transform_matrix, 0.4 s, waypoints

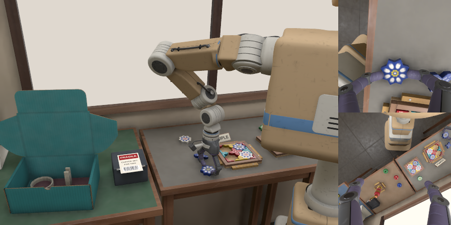R 343 -53 512, 0 0 -100, 0 100 0, 126, tips 0 -74 146, 0 74 147. L 112 399 7, 0 0 -100, 67 75 0, 44, tips 0 32 131, 0 -28 130. Base. Camera -889 173 732, 84 33 -43, 37 -93 1
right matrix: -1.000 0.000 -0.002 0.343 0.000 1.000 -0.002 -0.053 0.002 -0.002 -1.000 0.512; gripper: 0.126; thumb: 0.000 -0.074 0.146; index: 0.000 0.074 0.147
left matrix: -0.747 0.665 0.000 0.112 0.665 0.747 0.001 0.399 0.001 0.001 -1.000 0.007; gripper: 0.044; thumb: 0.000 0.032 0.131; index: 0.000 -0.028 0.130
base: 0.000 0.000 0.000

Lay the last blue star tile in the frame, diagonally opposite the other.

right matrix: -1.000 0.000 -0.001 0.343 0.000 1.000 -0.001 -0.052 0.001 -0.001 -1.000 0.512
left matrix: -0.750 0.662 0.000 0.112 0.662 0.750 0.001 0.399 0.001 0.001 -1.000 0.028; gripper: 0.029; thumb: 0.000 0.027 0.129; index: 0.000 -0.021 0.127
base: 0.000 0.000 -0.001
